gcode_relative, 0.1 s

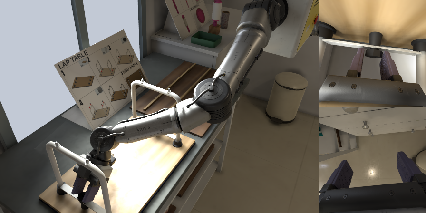R 201 -378 25, 42 6 -91, 14 -99 0, 94. L 240 913 72, -1 65 -76, -100 0 1, 36. Base. Camera -226 1188 760, 46 -65 -60, -81 -58 1

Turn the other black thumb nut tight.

T2 G91 G1 X-0.7 Y1.9 Z0.1 A-0.1 B0.1 C3.4 S35.7
